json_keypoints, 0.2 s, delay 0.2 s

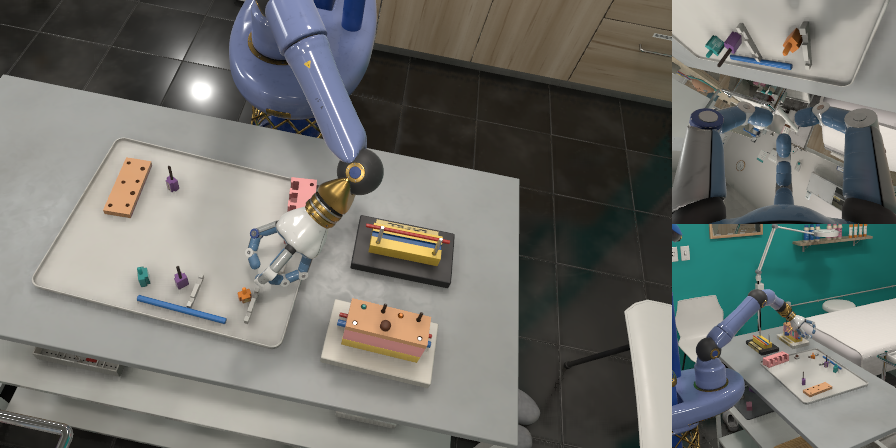R 713 131 925, 54 -51 -67, 65 75 -5, 28, tips 0 -22 133, 19 11 133, -19 11 133. Base. Camera 1162 271 1805, -56 -3 -83, -20 98 9
{"arm": {"points": [648.2, 192.6, 1004.7, 697.5, 113.1, 925.9, 728.7, 149.1, 923.6], "thumb": [0.0, -22.3, 132.6], "index": [18.6, 10.9, 132.6], "middle": [-18.8, 10.7, 132.8]}, "base": [0.0, 0.0, 0.000]}

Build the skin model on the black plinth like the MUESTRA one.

{"arm": {"points": [693.6, 108.7, 1023.2, 717.3, 61.1, 913.0, 759.9, 78.4, 924.9], "thumb": [0.0, -21.5, 132.6], "index": [18.3, 10.9, 132.5], "middle": [-18.4, 10.7, 132.8]}}
